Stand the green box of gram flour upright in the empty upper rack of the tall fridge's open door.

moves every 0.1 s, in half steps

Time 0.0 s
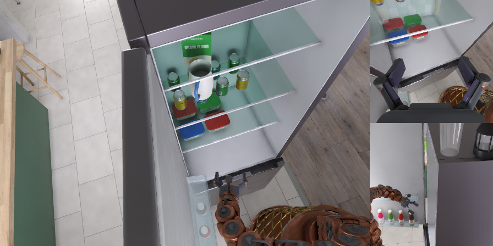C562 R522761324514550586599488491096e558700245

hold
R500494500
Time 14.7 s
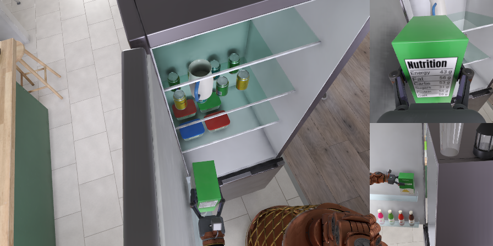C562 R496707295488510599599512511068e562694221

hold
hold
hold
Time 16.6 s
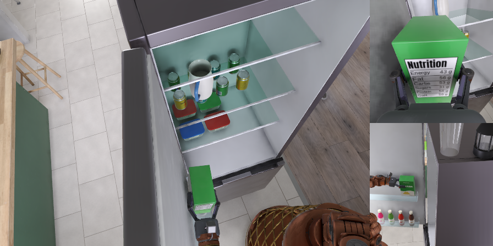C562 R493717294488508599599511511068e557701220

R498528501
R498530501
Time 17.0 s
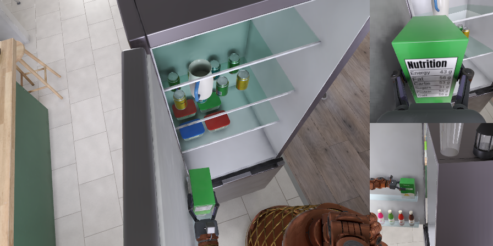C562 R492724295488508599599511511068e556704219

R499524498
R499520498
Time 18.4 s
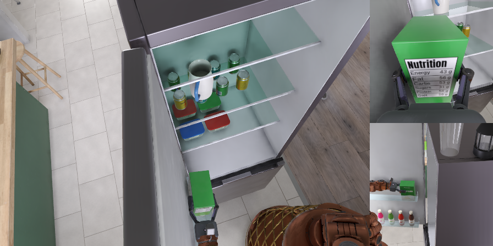C562 R492730294488507599599511511068e554707218

R502502504498500501505
hold
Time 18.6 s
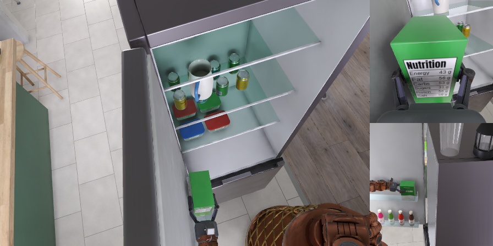C562 R492730294488508599599511511073e554707218

hold
R502500499
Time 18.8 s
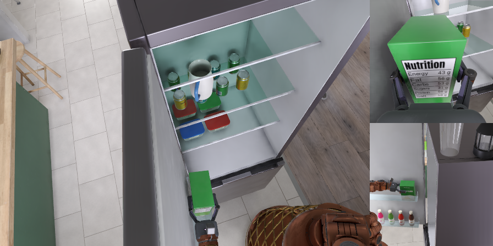C562 R492730295488508599599511511074e554707218

R502500490
R504500480
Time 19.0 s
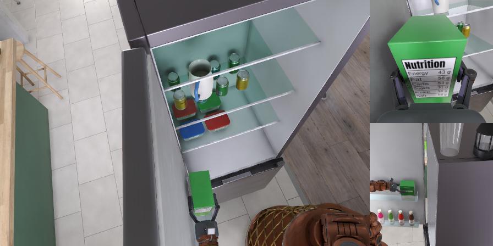C562 R492730294488508599599511511074e554707218

R506498471
R506496466
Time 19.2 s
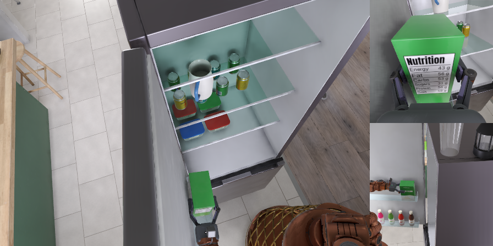C562 R493730292488508599599511511074e555707217

R507496463
R507496463
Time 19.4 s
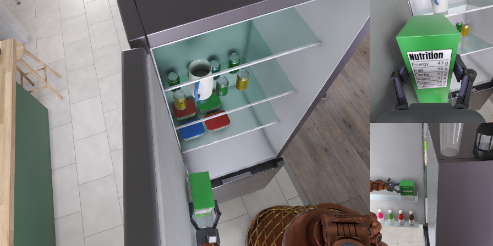C562 R493730288488508599599511511074e556707215

R505494460
R506492457
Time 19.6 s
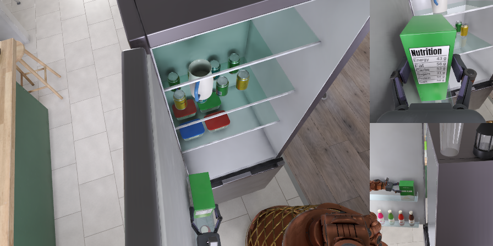C562 R494729284488508599599511511073e557707213

R507490454500500500500
R510486453500500500505
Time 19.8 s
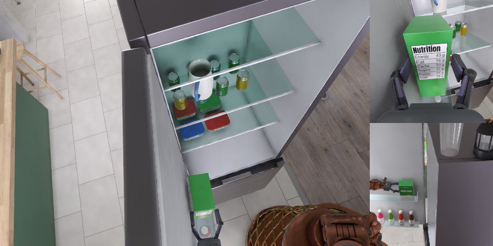C562 R494729280488508599599511511074e558707212

R516470464
R523452478499500498511
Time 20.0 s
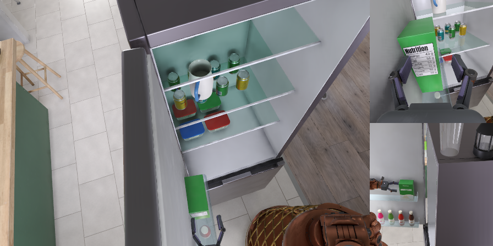C562 R496726275488509599599511511077e560705210

R528432489498500496500
R527420491496500497508e532436507
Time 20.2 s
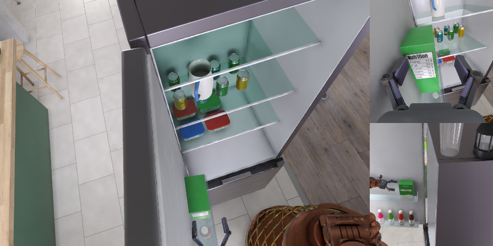C562 R499719274488510599599510511085e564701210

R526412494e531436509
R522412496499500498508e526450512
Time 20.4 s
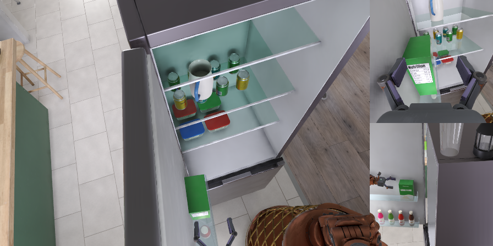C562 R502711273488511599599510511092e567694211

R520422499499500498500
R513442500499500498500
